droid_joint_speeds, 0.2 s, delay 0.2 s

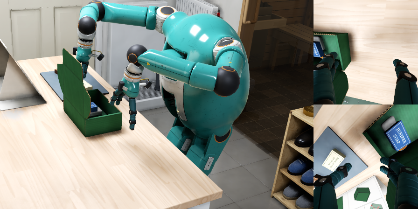R joints 90 55 -66 103 88 -95 13, 475 -156 114, 8 -6 -99, 59 81 0, 67, tips 0 -43 146, 12 41 147, -12 42 147. L joints 82 73 -59 109 97 -84 -36, 460 219 134, 10 -16 -98, 1 99 -16, 126, tips 0 75 145, 12 -74 147, -12 -74 146. Torso joints 477. Base. Camera 1115 1517 900, -47 -77 -44, -87 49 7

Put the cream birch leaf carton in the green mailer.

[-0.16, 0.29, 0.04, 0.23, 0.01, 0.02, 0.62, 0.46, 0.000, 0.000, 0.000, 0.000, 0.000, 0.000, 0.000, 0.000, 0.000, 0.00, 0.00, 0.00, 0.00, 0.00, 0.00, 0.00, 0.00, 0.000, 0.000, 0.000, 0.000, 0.000, 0.000, 0.000, 0.000, 0.000, 0.000, 0.000, 0.000, 0.00]
